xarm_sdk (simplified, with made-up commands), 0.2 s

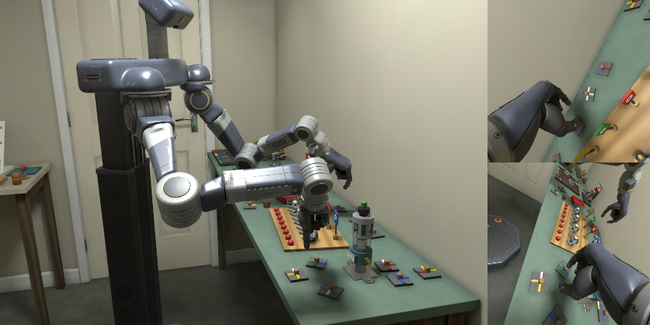R 496 -197 103, 0 0 -100, -5 100 0, 19, tips 15 23 124, 15 71 126, 6 43 74, -10 40 66, -21 39 60. L 584 191 131, -1 24 -97, -100 0 1, 20, tips 15 -23 125, 15 -72 125, 6 -44 74, -10 -40 66, -21 -39 59. Base. Camera 535 -1165 566, -20 95 -25, 98 20 -2
right.set_servo_cartesian([495.6, -196.8, 102.6, 179.8, -0.1, -177.4])
right.set_gripper_position(172)
right.move_thumb(15.0, 22.8, 124.3)
right.move_index(15.3, 71.3, 125.5)
right.move_middle(6.0, 43.0, 73.8)
right.move_ring(-9.7, 39.9, 65.8)
right.move_little(-21.4, 38.8, 59.7)
left.set_servo_cartesian([583.5, 191.1, 131.4, 179.3, 14.0, -90.4])
left.set_gripper_position(178)
left.move_thumb(15.1, -22.5, 124.8)
left.move_index(15.1, -71.5, 125.5)
left.move_middle(6.5, -43.6, 74.0)
left.move_ring(-9.5, -39.8, 66.0)
left.move_little(-21.2, -38.6, 59.4)
base.move(0.0, 0.0, 0.0)

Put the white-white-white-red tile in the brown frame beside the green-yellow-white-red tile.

right.set_servo_cartesian([530.6, -237.4, 91.8, 179.9, 0.3, -189.9])
right.move_thumb(15.2, 22.8, 124.3)
right.move_index(14.8, 70.2, 125.4)
right.move_middle(5.9, 43.4, 73.4)
right.move_ring(-9.7, 39.9, 65.7)
right.move_little(-21.0, 39.3, 59.3)
left.set_servo_cartesian([633.9, 185.3, 94.7, 179.8, 13.8, -90.9])
left.set_gripper_position(177)
left.move_thumb(15.0, -22.2, 124.8)
left.move_index(14.9, -71.9, 125.3)
left.move_middle(5.9, -43.6, 73.8)
left.move_ring(-9.6, -40.4, 65.1)
left.move_little(-21.0, -38.7, 59.4)
base.move(-0.1, 0.2, 0.0)
